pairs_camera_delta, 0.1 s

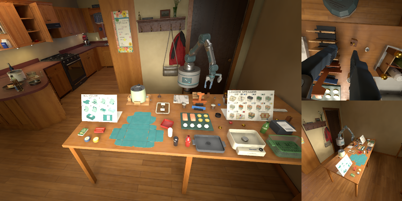R 734 -162 1618, 6 84 54, 93 15 -33, 40. Base. Camera 1730, -7 -84 -55

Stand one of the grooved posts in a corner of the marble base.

position x=+28 y=+13 z=+17 rotation rx=+0.0 ry=+0.2 rz=-0.4 | base forward=+0 left=+0 turn_left=+0.0
